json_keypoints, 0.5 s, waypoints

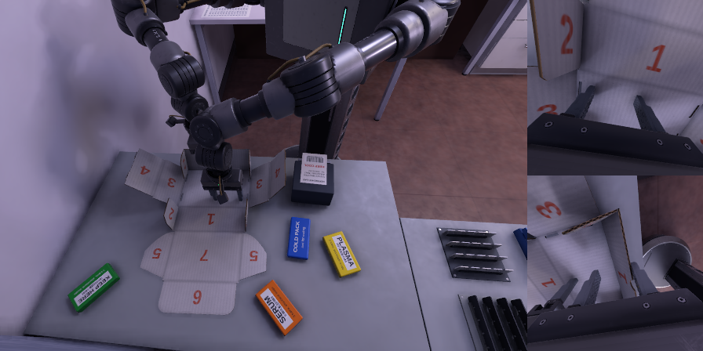R 517 -152 70, 2 1 -100, -86 -51 -2, 54. L 581 -29 15, 0 0 -100, 51 -86 0, 69. Base. Camera 829 312 701, -45 -35 -82, -56 83 -5
{"right": {"points": [515.4, -153.5, 189.8, 549.1, -133.0, 70.6, 485.4, -170.9, 69.1]}, "left": {"points": [580.6, -29.6, 134.9, 604.0, -67.8, 14.9, 557.9, 8.8, 14.9]}, "base": [0.0, 0.0, 0.000]}

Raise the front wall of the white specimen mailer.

{"right": {"points": [520.7, -151.0, 167.8, 532.1, -144.1, 47.8, 508.5, -157.8, 47.9]}, "left": {"points": [580.3, -29.6, 124.7, 602.9, -68.6, 4.8, 557.1, 8.8, 4.7]}}
